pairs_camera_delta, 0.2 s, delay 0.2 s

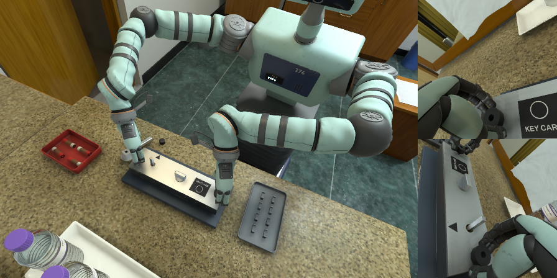R -210 48 660, -9 60 79, 32 77 -55, 27, tips 13 19 104, 20 59 105, 5 59 105. L 27 149 605, -8 61 79, -13 -79 60, 27, tips 13 -20 105, 20 -59 105, 6 -59 106. Base. Camera 646, 8 -61 -79

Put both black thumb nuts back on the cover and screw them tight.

R: position x=+1 y=+0 z=-1 rotation rx=+0.5 ry=-8.2 rz=-11.3 grip=-18 thumb thumb_x=+0 thumb_y=+5 thumb_z=+0 index index_x=+0 index_y=-5 index_z=-1 middle middle_x=+0 middle_y=-3 middle_z=+0 | L: position x=+1 y=-2 z=-1 rotation rx=+0.5 ry=-8.3 rz=-10.9 grip=-18 thumb thumb_x=+0 thumb_y=-9 thumb_z=-3 index index_x=+0 index_y=+3 index_z=-1 middle middle_x=+0 middle_y=+4 middle_z=-2 | base forward=+0 left=+0 turn_left=+0.0
